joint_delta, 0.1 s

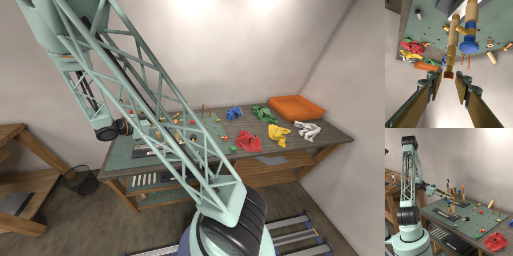R joints -12 38 129 -68 72 -13, 569 -194 266, -9 -92 -38, 99 -10 0, 36. Torso joints 149. Base. Head -45 41. Camera 39 150 766, 53 -53 -66, -71 -70 0

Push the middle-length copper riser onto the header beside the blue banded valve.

R493478492517510471501 B500500500
